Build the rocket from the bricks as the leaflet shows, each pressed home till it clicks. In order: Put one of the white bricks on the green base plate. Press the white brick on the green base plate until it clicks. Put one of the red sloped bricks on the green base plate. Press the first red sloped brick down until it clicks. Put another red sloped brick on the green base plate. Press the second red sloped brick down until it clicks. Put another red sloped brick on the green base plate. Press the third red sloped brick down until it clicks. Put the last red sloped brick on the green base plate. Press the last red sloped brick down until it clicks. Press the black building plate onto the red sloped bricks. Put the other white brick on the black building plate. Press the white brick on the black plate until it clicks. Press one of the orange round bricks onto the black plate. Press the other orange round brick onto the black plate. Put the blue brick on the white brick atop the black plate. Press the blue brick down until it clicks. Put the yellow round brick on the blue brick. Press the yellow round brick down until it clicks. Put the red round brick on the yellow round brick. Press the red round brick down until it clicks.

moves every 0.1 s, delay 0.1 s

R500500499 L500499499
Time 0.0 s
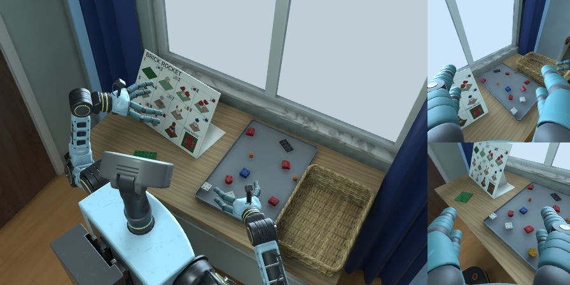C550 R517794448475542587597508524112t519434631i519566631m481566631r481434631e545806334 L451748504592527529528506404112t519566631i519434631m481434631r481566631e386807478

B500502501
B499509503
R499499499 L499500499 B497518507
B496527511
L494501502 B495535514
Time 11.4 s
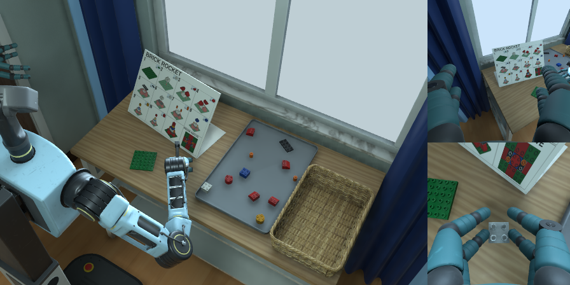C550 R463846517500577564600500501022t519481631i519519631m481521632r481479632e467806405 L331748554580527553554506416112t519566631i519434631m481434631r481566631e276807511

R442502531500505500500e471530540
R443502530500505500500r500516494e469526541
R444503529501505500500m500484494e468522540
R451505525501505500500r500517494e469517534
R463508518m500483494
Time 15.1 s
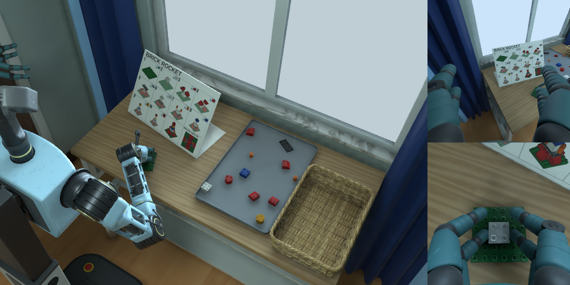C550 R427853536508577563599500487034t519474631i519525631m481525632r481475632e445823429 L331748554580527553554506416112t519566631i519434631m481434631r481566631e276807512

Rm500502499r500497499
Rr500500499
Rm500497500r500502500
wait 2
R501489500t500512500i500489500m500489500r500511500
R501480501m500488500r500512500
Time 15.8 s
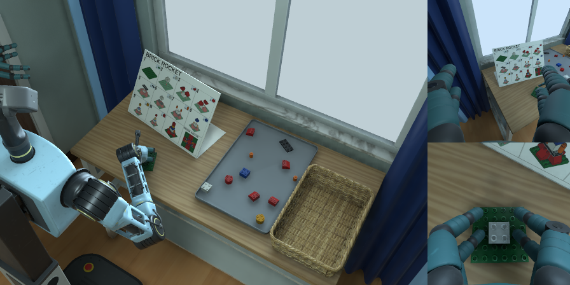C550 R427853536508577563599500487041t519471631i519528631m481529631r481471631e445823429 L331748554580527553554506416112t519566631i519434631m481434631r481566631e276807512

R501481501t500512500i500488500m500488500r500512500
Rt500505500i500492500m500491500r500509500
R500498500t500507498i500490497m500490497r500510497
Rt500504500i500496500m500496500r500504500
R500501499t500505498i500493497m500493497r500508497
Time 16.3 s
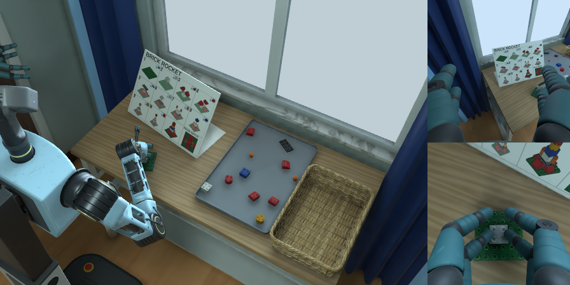C550 R427847536508577563599500487013t519485631i519514631m481514631r481486631e446822430 L331748554580527553554506416112t519566631i519434631m481434631r481566631e276807512

R500501499t500512494i500482491m500481491r500519491
R500502499t500502499i500498499m500497499r500503499
Rt500506498i500491496m500490496r500509496
Rt500495503i500506504m500504503r500496503
R501501498t500500501i500498500m500497499r500503499
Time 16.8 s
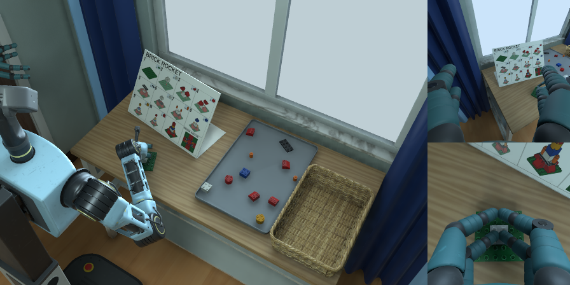C550 R427848537508577563599500487000t519492628i519506627m481506628r481493628e445822430 L331748554580527553554506416112t519566631i519434631m481434631r481566631e276807512

R501503498t500497502i500504503m500503502r500498502
R501505499i500504502m500504502r500497502
R500507499t500498501r500496502
R500508499
R500510499m500503501r500496501
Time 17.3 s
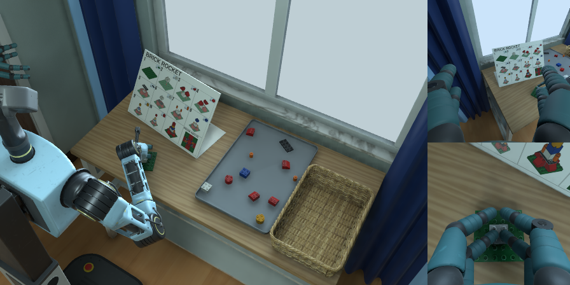C550 R427849537508577564599500487004t519490631i519510630m481508630r481492630e445823430 L331748554580527553554506416112t519566631i519434631m481434631r481566631e276807512

R500509499m500504502r500495502
hold
Rm500504502r500494502
R501503500m500505502r500493503
R501498500
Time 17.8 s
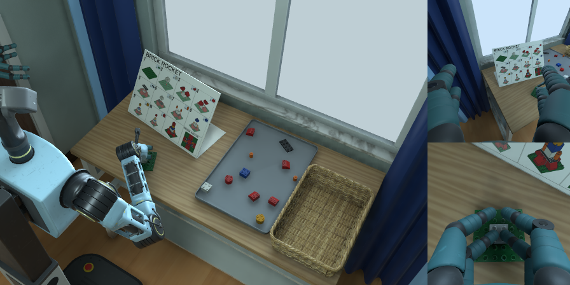C550 R427850536509577564599499487006t519489631i519511631m481509630r481492629e445823430 L331748554580527553554506416112t519566631i519434631m481434631r481566631e276807512

Rm500506502r500492503
R500498499m500506502r500492503
Rm500501501r500494502
Rm500498500r500495502
Rr500497501
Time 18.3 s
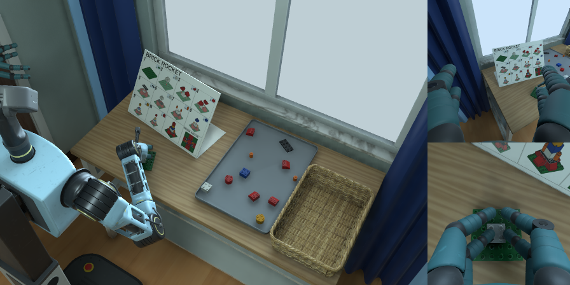C550 R427850537508577563599500487006t519489631i519511631m481514632r481486632e445823430 L331748554580527553554506416112t519566631i519434631m481434631r481566631e276807512

hold
Rr500500501
R500499500t500494500i500506500m500505499r500494500
R498497501t500483500i500517500m500516499r500482499
R496496503r500480498e501498506
R496496502m500511500r500489498
R498497501i500505500r500499499
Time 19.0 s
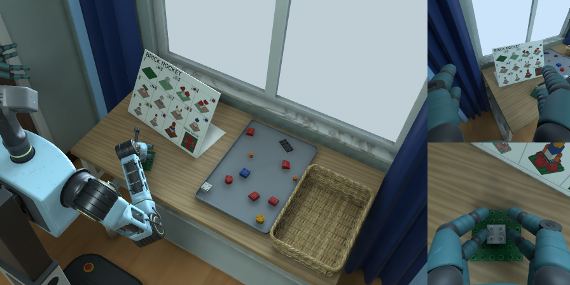C550 R426849537508577563599500487030t519476631i519523631m481523631r481473632e445823431 L331748554580527553554506416112t519566631i519434631m481434631r481566631e276807512

Rt500499500
Rr500503500
Rr500502500
R500500499
hold
R501502499
R501504499
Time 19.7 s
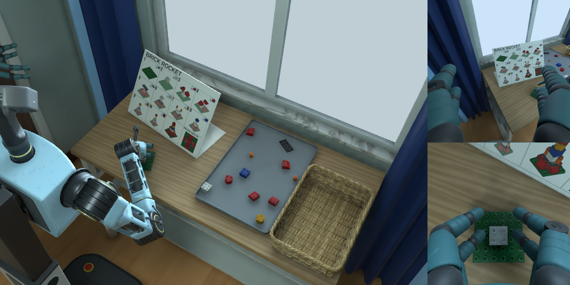C550 R426848538508577563599500487039t519472631i519527631m481527631r481472631e445822432 L331748554580527553554506416112t519566631i519434631m481434631r481566631e276807512

R501507499
R500508498
R500508498
R500507499
R500506499
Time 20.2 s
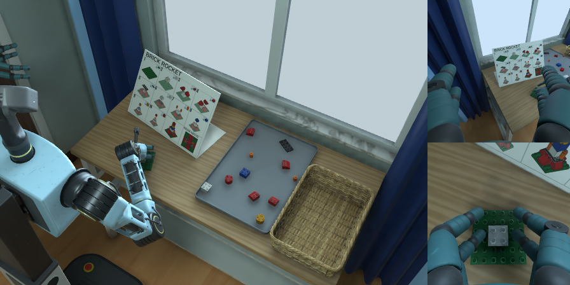C550 R426851538508577563599500487039t519472631i519527631m481527631r481472631e445823431 L331748554580527553554506416112t519566631i519434631m481434631r481566631e276807512

R500504499
hold
hold
hold
Rt500505500i500495500m500495500r500505500
hold
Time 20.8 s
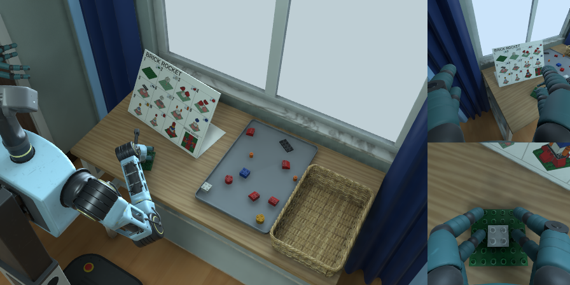C550 R426853538508577563599500487039t519472631i519527631m481527631r481472631e444823431 L331748554580527553554506416112t519566631i519434631m481434631r481566631e276807512

Ri500495500m500495500r500505500
Rt500505500i500495500m500495500r500505500
Rt500502500i500499500m500499500r500502500
Rt500505498i500491497m500490497r500510497
Rt500511496i500481493m500479492r500521492
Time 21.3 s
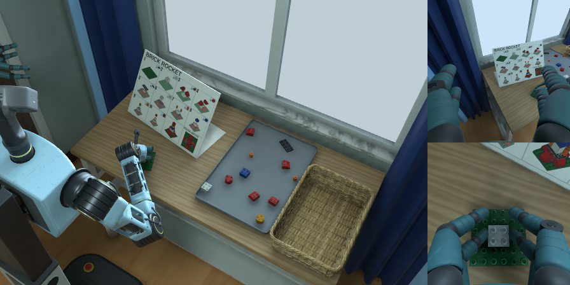C550 R426853538508577563599500487025t519479631i519521631m481522631r481477631e444823431 L331748554580527553554506416112t519566631i519434631m481434631r481566631e276807512

Rt500516493i500474488m500472487r500528487
Rt500512495i500481491m500474488r500526488
Rt500503499i500494497m500477491r500523491
R500497498t500490505i500516507m500498501r500503501
R501487498
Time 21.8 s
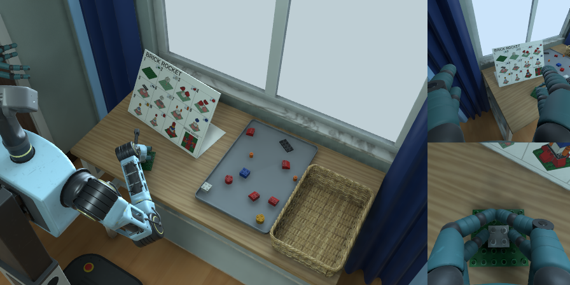C550 R426853538508577563599500487000t519490627i519503624m481521631r481479630e444823431 L331748554580527553554506416112t519566631i519434631m481434631r481566631e276807512

R504477495501499500500r500504501
R517473486501495500500m500495499
R532478474500492500500i500503501r500506499
R545487464500489500500m500494498r500507498e541480459
R551496459500487500500m500493498e544473451
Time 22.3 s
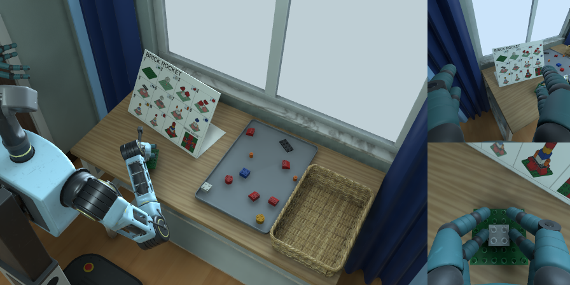C550 R432845532504577564600500493021t519481631i519518631m481522632r481478632e449821427 L331748554580527553554506416112t519566631i519434631m481434631r481566631e276807512

R552501457500486500500r500508498e542466448
R552504457500486500500m500492498r500508498e537461449
R551505458500487500500e533456452
R549506460500488500500m500491497r500509497
R540509468500490500500m500490497
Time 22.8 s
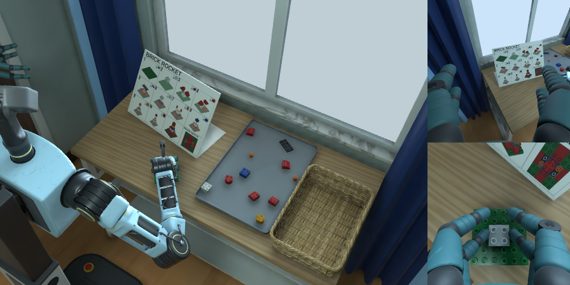C550 R454846515492576564599500513021t519481631i519519631m481522632r481478632e466807405 L331748554580527553554506416112t519566631i519434631m481434631r481566631e276807512

R529512477500493500500r500510497
R516513488m500490497
R506512494m500489497r500511496
R501510498
R499509499m500488497
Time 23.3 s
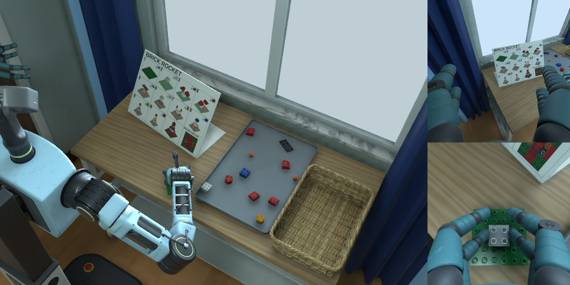C550 R463851507486576563598500521021t519481631i519519631m481522632r481479632e471797397 L332748554580527553554506416112t519566631i519434631m481434631r481566631e276807512

R500507499r500512496
R499505499m500487496
Rr500513496
Rm500486496
Rm500486495
R500501499m500485495r500514495
hold
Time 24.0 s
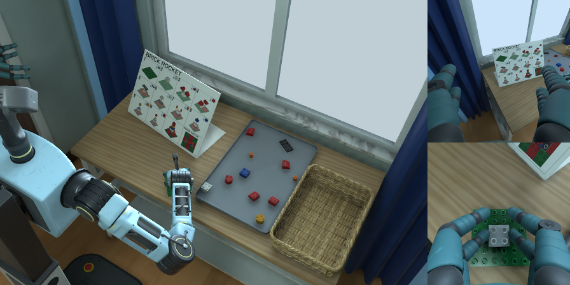C550 R463853507487576563598500521021t519481631i519519631m481521632r481479631e470798397 L331748554580527553554506416112t519566631i519434631m481434631r481566631e276807512

Rt500489500i500510500m500506500r500493500
Rt500488500m500510500r500489500
Ri500510500m500511500r500489500
Ri500507500m500511500r500490500
Ri500504500m500504500r500497500
Rm500501500
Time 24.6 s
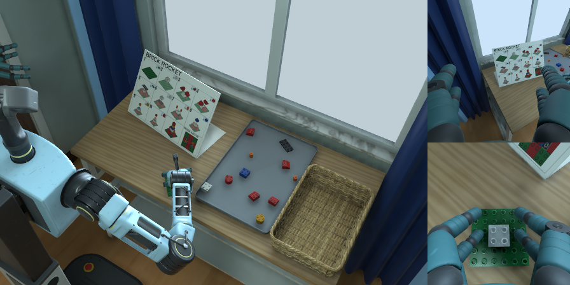C550 R463853507487577563598500521044t519469631i519530631m481533632r481468631e470798397 L331748554580527553554506416112t519566631i519434631m481434631r481566631e276807512

Rm500498500r500502500
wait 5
R499499500
hold
hold
R499500499
hold
hold
R500487499t500502500i500496500m500495499r500504499
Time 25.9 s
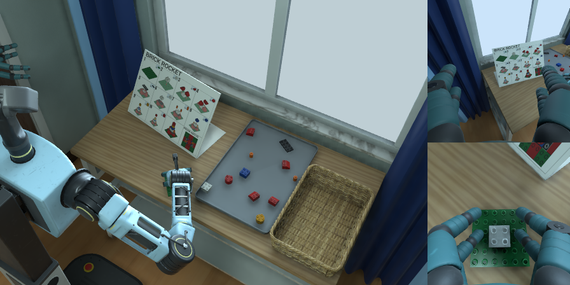C550 R463853507487577563598500521046t519469631i519531631m481532632r481469631e470798397 L331748554580527553554506416112t519566631i519434631m481434631r481566631e276807512

R501473499t500506499i500490498m500489498r500510498
R507457497500501500500t500503499i500496499m500495499r500504499
R516450495500504500500t500500501i500501500m500501500r500499500
R532456492500508500500t500498501r500496501
R547467489500512500500
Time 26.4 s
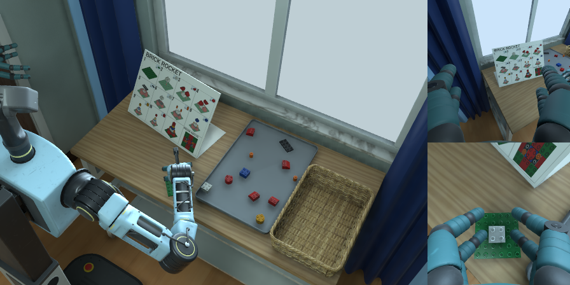C550 R465841507488577563598500519037t519473630i519526630m481525630r481474630e473793396 L331748554580527553554506416112t519566631i519434631m481434631r481566631e276807512

R558481487500514500500
R563491485501516500500
R564497485501516500500
R564500484501517500500
R564501484500517500500
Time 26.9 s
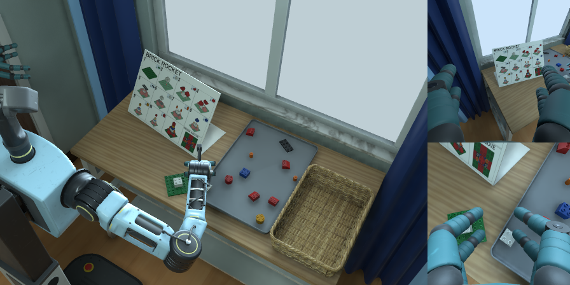C550 R489833502500576565600500499041t519471631i519528631m481528631r481471631e477781391 L332748554580527553554506416112t519566631i519434631m481434631r481566631e276807512

R565502484500517499500
R565503484500517499500
R565504484500517499500
R564505484500517499500
R564505484500517499500
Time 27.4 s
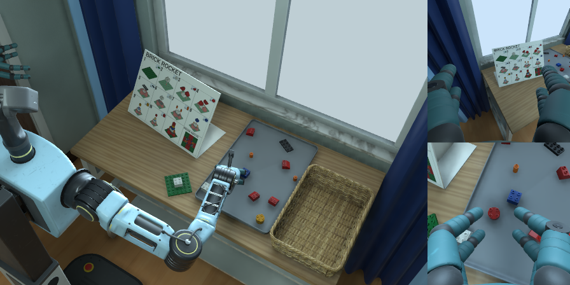C550 R518834495516576563597501475041t519471631i519529631m481529631r481471631e477781392 L332748554580527553554506416112t519566631i519434631m481434631r481566631e276807512

R564505484500517499500
R564506485500517499500
R561512485500516499500
R556518487500515499500
R540524490500512499500
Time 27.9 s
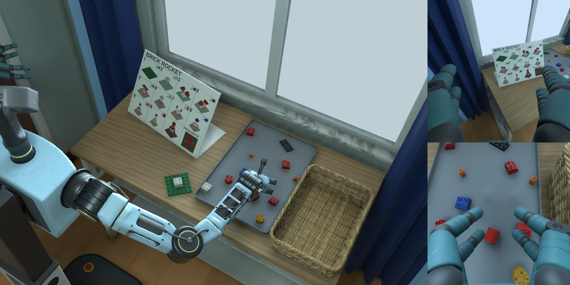C550 R546836488530576558588501453041t519471631i519529631m481529631r481471631e477788401 L332748554580527553554506416112t519566631i519434631m481434631r481566631e276807512

R524525494
R510518497499504498500
R503509499
R499503500
hold
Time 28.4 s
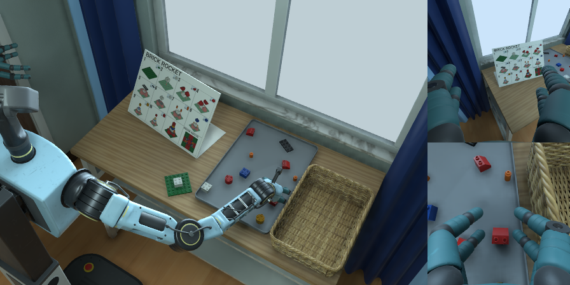C550 R558845486537576554582501443041t519471631i519529631m481529631r481471631e477793409 L332748554580527553554506416112t519566631i519434631m481434631r481566631e276807512

hold
hold
hold
R500508499500501500500
R500516499500502500500
R500522500500503500500
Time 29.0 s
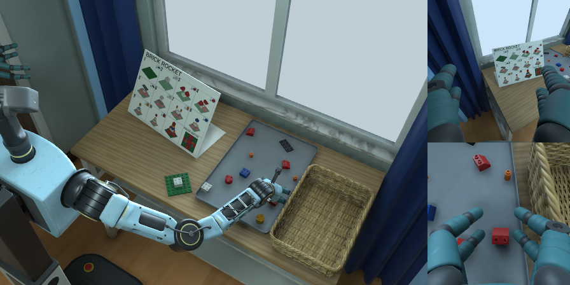C550 R558846486537576554582500443041t519471631i519529631m481529631r481471631e477793410 L332748554580527553554506416112t519566631i519434631m481434631r481566631e276807512

R499520500500503500500
R499513500
hold
R499501499500501500500
hold
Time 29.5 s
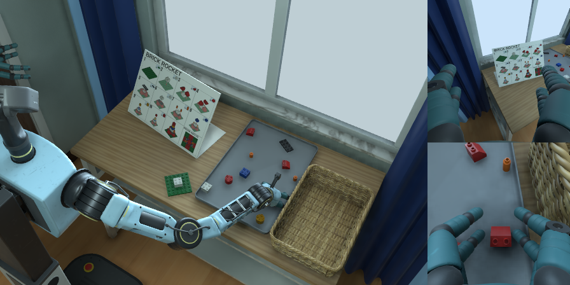C550 R558853486539576552580500440041t519471631i519529631m481529631r481471631e476796412 L332748554580527553554506416112t519566631i519434631m481434631r481566631e276807512

hold
Rt500505500i500495500m500495500r500506500
Ri500490500r500510500
Rt500506500i500495500r500505500
Rt500506500i500496500m500495500r500505500
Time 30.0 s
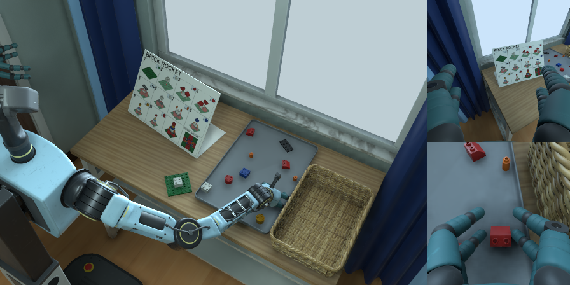C550 R558853486539576552580500440034t519475631i519525631m481526631r481475631e476796412 L332748554580527553554506416112t519566631i519434631m481434631r481566631e276807512

Rt500505500i500497500m500495500r500503500
Rt500501500i500499500m500499500r500501500
Rt500504498i500494498m500494498r500508498
Rt500508497i500487496m500486496r500515495
Rt500510496i500484494m500482494r500519493
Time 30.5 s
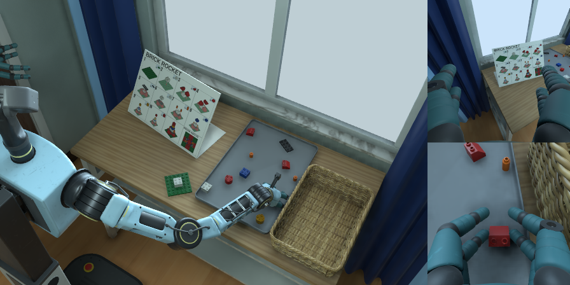C550 R558853486539576552580500440023t519480631i519520631m481523631r481478631e476796412 L332748554580527553554506416112t519566631i519434631m481434631r481566631e276807512

hold
Rt500494502i500508503m500496500r500502500
hold
Rt500493503m500495500
Rm500494499
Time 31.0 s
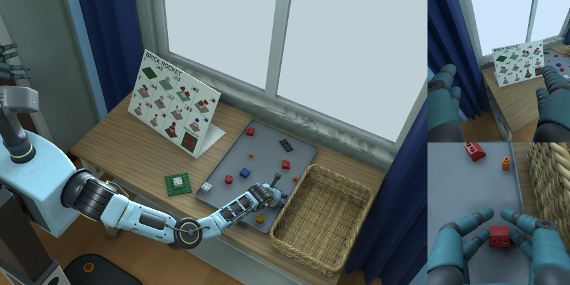C550 R558853486539576552580500440013t519484630i519513629m481523631r481479631e476796412 L332748554580527553554506416112t519566631i519434631m481434631r481566631e276807512

R499497500m500493500r500504500
R498487500m500493499r500505499
R494476501500501500500m500492499r500506499
R478471504500505500500r500507498e503486474
R459474510500510500500m500492498r500508498
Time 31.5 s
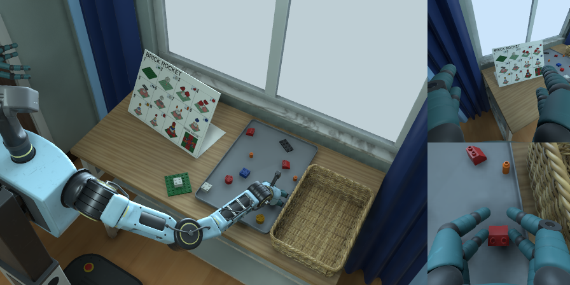C550 R557850486540576552580500439021t519481631i519519631m481521632r481477632e476795410 L332748554580527553554506416112t519566631i519434631m481434631r481566631e276807512

R442484514500513500500m500492497r500509498
R434492517501515500500
R431497518501516501500m500491497r500510497
R431499518501516501500m500491497r500511497
R432499518500516500500
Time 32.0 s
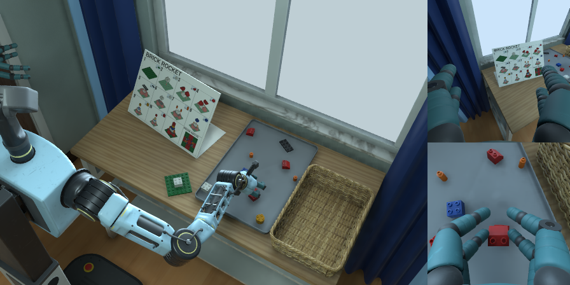C550 R538843491548576545569499428021t519481631i519519631m481521632r481478632e475793399 L332748554580527553554506416112t519566631i519434631m481434631r481566631e276807511

R433499517500516500500m500490496r500512496e486528515
R433499517500517500500e484531523
R432499518501517500500m500489496r500513496e477537529
R432499518501517500500e464547537
R432498518500516500500m500488496r500513496e450551542
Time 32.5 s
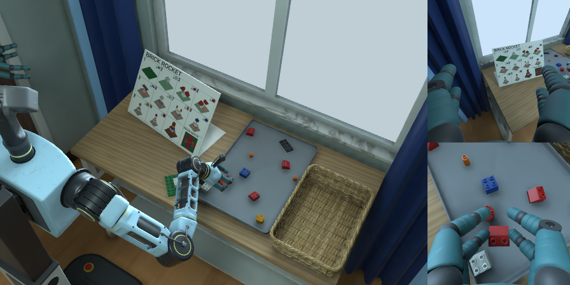C550 R507843498558576531547500412021t519481631i519519631m481522631r481479632e468805405 L332748554580527553554506416112t519566631i519434631m481434631r481566631e276807512

R433499517500516500500m500487496e440549546
R435500516500516500500r500514495e435541545
R447504513500513500500m500486496e442530536
R461508509499510500500r500515495e453519526
R479508504e471510514
